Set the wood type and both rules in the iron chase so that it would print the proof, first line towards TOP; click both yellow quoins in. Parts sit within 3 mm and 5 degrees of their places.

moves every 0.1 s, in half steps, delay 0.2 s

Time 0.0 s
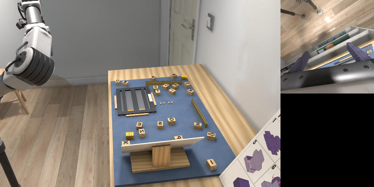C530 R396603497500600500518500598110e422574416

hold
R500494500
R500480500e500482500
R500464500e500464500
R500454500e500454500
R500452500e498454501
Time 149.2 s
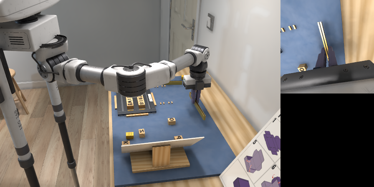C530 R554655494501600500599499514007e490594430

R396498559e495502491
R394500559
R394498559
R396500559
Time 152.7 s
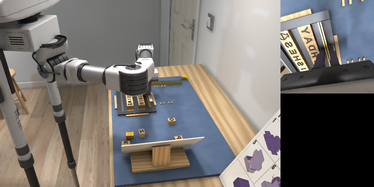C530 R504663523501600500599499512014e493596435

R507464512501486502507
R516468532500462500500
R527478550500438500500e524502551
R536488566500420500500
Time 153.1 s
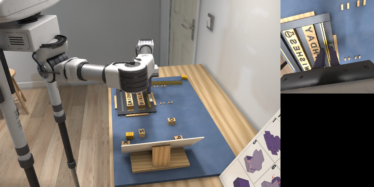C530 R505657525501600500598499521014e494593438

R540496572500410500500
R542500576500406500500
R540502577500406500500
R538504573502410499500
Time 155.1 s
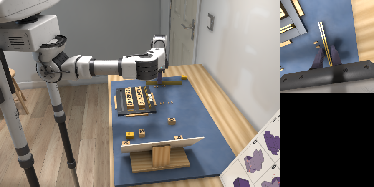C530 R522664557501600500500500600021e503600469

R500500500500500500479
hold
hold
hold
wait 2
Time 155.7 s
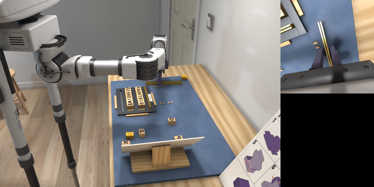C530 R522664557501600500500500600013e503600469

hold
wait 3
R500488500
R499476498500502500500
R494462496500506500500
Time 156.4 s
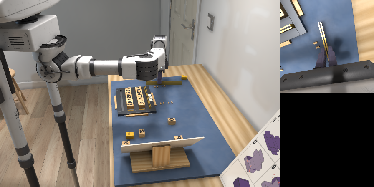C530 R522664557500600500500500600007e503600469

R485452489500512500500
R464456473499530498500
R443468455499548498500
R424484441500562500500e488492434
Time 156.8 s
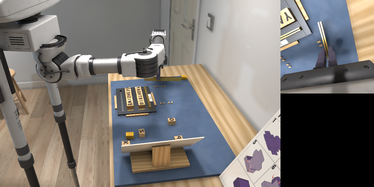C530 R518655554501600500513500599007e502595465

R413494434501572502500
R410498431501576502500
R409500430498576501500
R409500430498576501500
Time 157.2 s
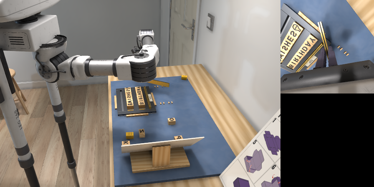C530 R500653540501600501560499580007e499593450

R410500431500576500500
R414504436500572500500
R422512442498564501500e477500451
R444518459499546503500
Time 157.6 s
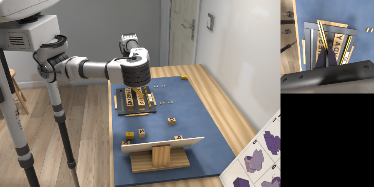C530 R481654526501600501594499535007e493590437

R467522476501526502500
R488520490500512500500
R497514497
R500508500
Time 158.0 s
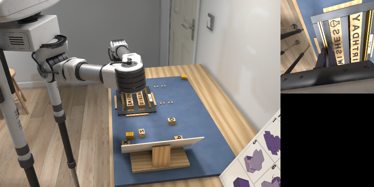C530 R472658520501600501599499512007e490592431

hold
hold
R500498500498500501500
hold
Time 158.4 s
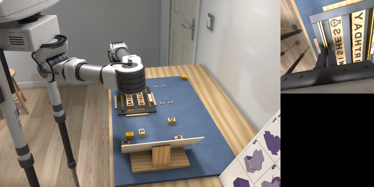C530 R472659520501600501599499512007e491593432

hold
R500500500
R498504501
R498506501
R500508500
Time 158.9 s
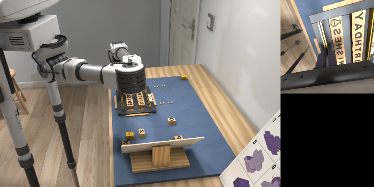C530 R473660520500600500599500512007e491593432

R500508500
R500508500
R500506500
R500504500
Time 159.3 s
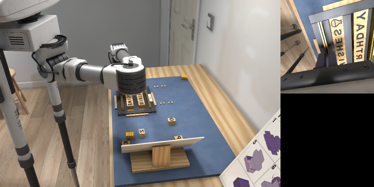C530 R472662520500600500599500512007e491594432

R500504500
R500504500500500500510
R500502500500500500507
hold
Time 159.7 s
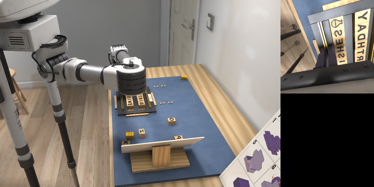C530 R472663520500600500599500512007e491595432

hold
hold
hold
hold
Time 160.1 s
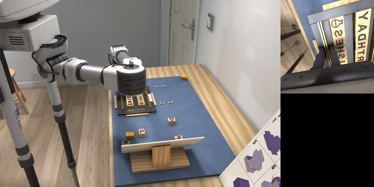C530 R472663520500600500599500512014e491595432

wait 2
R499492498
R502482499
R508470503
R517464511500502500519
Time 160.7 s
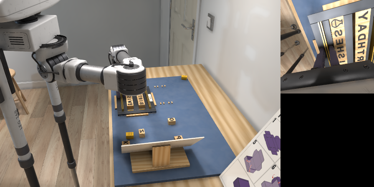C530 R472662520500600500599500512014e491594432

R542470527500506500500
R573478545500510500529
R597488558500514500500
R606496565500516500500
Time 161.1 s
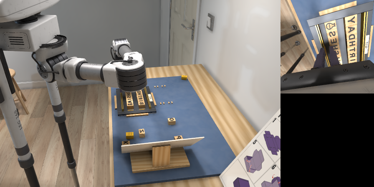C530 R479655524500600500600500509014e493590436

R610500565500516500500
R611502567500518500500
R611502567501518497500
R612500569501516497500
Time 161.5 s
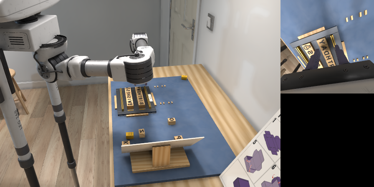C530 R503654538500600499600500497043e499591450

R613500568501516497500
R613502566501516497500
R613504566501518497500
R611504567500518500500
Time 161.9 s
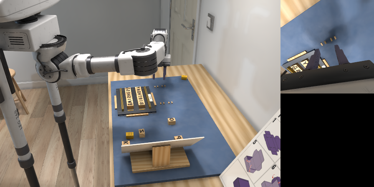C530 R527654552500600500599500484043e502592469

R603506564500516500500
R594510556501514497500
R569514540500510496500
R541518523
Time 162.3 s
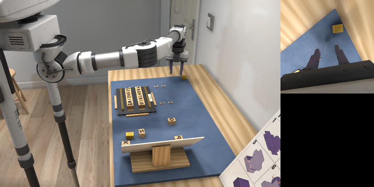C530 R550655566499600500596501472043e501595494

R519516510
R508512503
hold
R500502500500502500500
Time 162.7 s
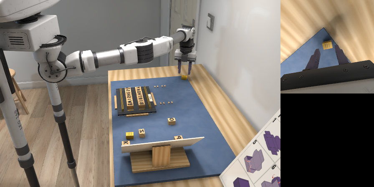C530 R558658571500600500595500469043e499598502

hold
hold
R500510500
R500518500500502500500
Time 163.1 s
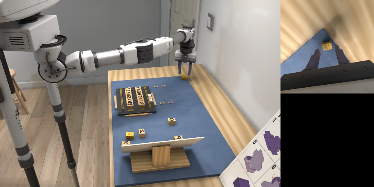C530 R558658571500600500595500468043e499598502

R500522500
R500520500
R500516500
R500508500
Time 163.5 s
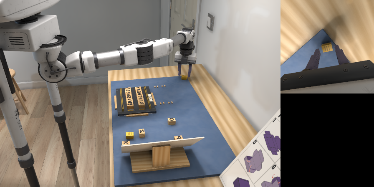C530 R558662571500600500595500467043e499600503

R500504500
hold
R502500499500500500460
R500500500500500500460
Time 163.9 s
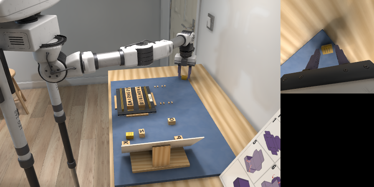C530 R558664571500600500595500467043e499601503

R500500500500500500460
hold
R500500500500500500466
hold
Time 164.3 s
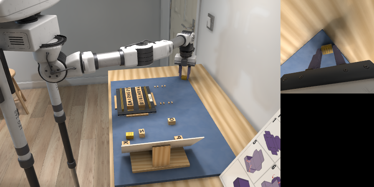C530 R558664571500600500595500467029e499601503

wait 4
R500490500
R499478498
R495464493
R487458483500498500500
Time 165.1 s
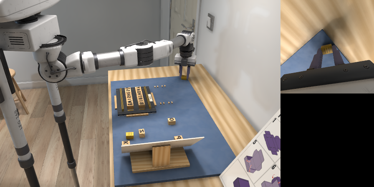C530 R558663571500600500595500467029e499599502

R470464460500492500500
R449472434500488500500
R434486411501486502500
R426494400501484502500e501494361
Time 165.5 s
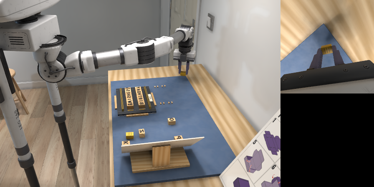C530 R553655565501600500596499471029e502594487

R422500395499482503500e490500365
R420500396499482503500
R421500397499484503500
R421500397499484503500
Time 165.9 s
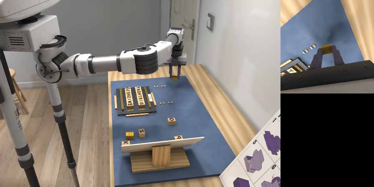C530 R537653543501600500599499483029e500593457

R422502395499482503500
R422502395499482503500
R422500397501482502500
R423500399500482500500
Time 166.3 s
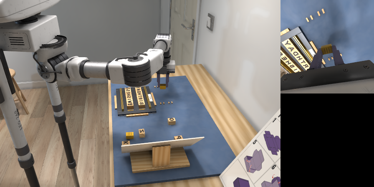C530 R520654521501600500600499496029e491591432

R427506404498484501500
R433512412499486503500
R453520437499490503500
R474524465
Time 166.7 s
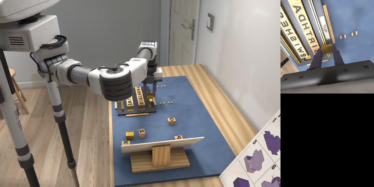C530 R504654499501600500600499508029e474591411

R490522485500498500500e488520490
R496516495500498500500e496516495
R500508500
hold
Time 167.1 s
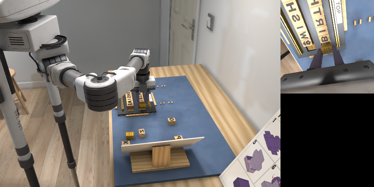C530 R498659492501600500599500512029e470594407

R500502500
hold
hold
hold
